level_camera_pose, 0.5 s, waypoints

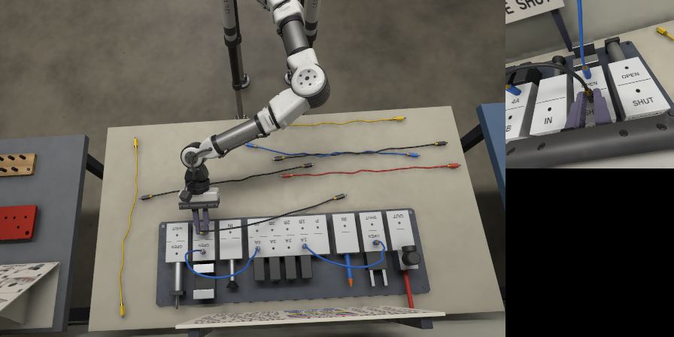R -193 1031 173, 3 56 -83, -100 0 -4, 14. Base. Camera 1110, -4 94 33, 100 4 0
R452758293503556417400500496014 B500500500

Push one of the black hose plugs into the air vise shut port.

R452761293503557418400500496028
